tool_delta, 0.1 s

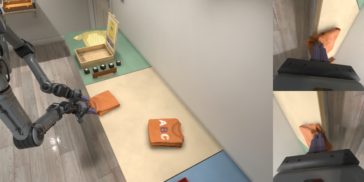R -251 1016 794, 62 67 41, -60 74 -30, 3. L -312 1015 896, 70 67 25, 60 -74 30, 4. Base. Camera 1861, 3 71 70, 100 -5 0

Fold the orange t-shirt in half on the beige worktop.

R502489497501498498497 L499507496499502499496 B500500500
